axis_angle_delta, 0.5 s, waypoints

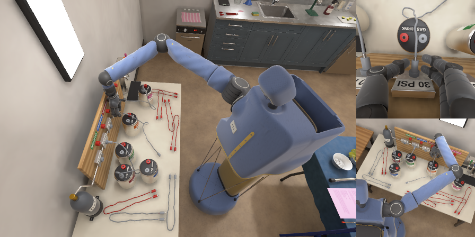R 783 -582 296, -3 1 -100, 32 95 0, 28, tips 0 -26 177, 15 24 178, -15 24 178. Base. Camera 657 349 1460, -21 -53 -82, -95 29 6

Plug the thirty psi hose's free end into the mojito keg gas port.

position: -0.7 0.3 2.4; gripper: 2.8; thumb: 0.0 0.0 0.0; index: 0.0 0.0 0.0; middle: 0.0 0.1 0.1
base: 0.0 0.0 0.0
